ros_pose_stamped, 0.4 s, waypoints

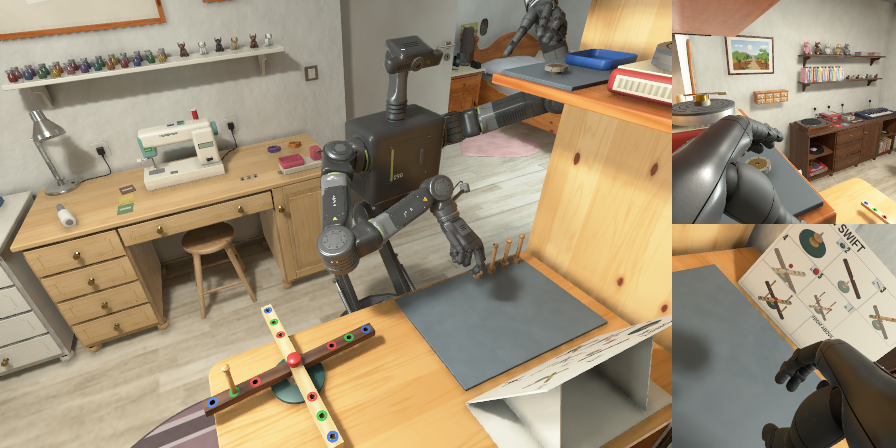R 406 -55 158, 1 0 -100, 99 15 1, 43, tips 14 18 124, 24 76 125, 6 76 125, -10 41 66, -21 39 59. L 333 115 679, 14 -74 -65, -88 21 -43, 96, tips 15 12 123, 21 -106 124, 4 -106 125, -13 -107 122, -28 -104 102. Base. Camera 968 -710 848, -75 37 -55, 48 88 -7
right_pose: {position: {x: 0.4062, y: -0.0551, z: 0.1581}, orientation: {x: 0.651, y: 0.759, z: 0.003, w: 0.002}}
right_gripper: {position: 0.0429}
right_thumb: {thumb_x: 0.0144, thumb_y: 0.0177, thumb_z: 0.1241}
right_index: {index_x: 0.0238, index_y: 0.0757, index_z: 0.1254}
right_middle: {middle_x: 0.0059, middle_y: 0.0756, middle_z: 0.1248}
right_ring: {ring_x: -0.0098, ring_y: 0.0406, ring_z: 0.0662}
right_little: {little_x: -0.0215, little_y: 0.0391, little_z: 0.0594}
left_pose: {position: {x: 0.3334, y: 0.1151, z: 0.6793}, orientation: {x: 0.499, y: -0.760, z: 0.385, w: 0.158}}
left_gripper: {position: 0.0960}
left_thumb: {thumb_x: 0.0151, thumb_y: 0.0120, thumb_z: 0.1231}
left_index: {index_x: 0.0211, index_y: -0.1057, index_z: 0.1242}
left_middle: {middle_x: 0.0040, middle_y: -0.1062, middle_z: 0.1253}
left_ring: {ring_x: -0.0125, ring_y: -0.1069, ring_z: 0.1215}
left_little: {little_x: -0.0281, little_y: -0.1044, little_z: 0.1022}
base: {forward: 0.0000, left: 0.0000, turn_left: 0.000}

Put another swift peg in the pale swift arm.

right_pose: {position: {x: 0.3644, y: 0.1105, z: 0.1408}, orientation: {x: 0.538, y: 0.843, z: -0.001, w: 0.000}}
right_thumb: {thumb_x: 0.0145, thumb_y: 0.0178, thumb_z: 0.1241}
right_index: {index_x: 0.0237, index_y: 0.0759, index_z: 0.1254}
right_ring: {ring_x: -0.0098, ring_y: 0.0406, ring_z: 0.0663}
right_little: {little_x: -0.0210, little_y: 0.0393, little_z: 0.0590}
left_pose: {position: {x: 0.3333, y: 0.1163, z: 0.6793}, orientation: {x: 0.498, y: -0.760, z: 0.386, w: 0.158}}
base: {forward: -0.0002, left: -0.0002, turn_left: 0.000}
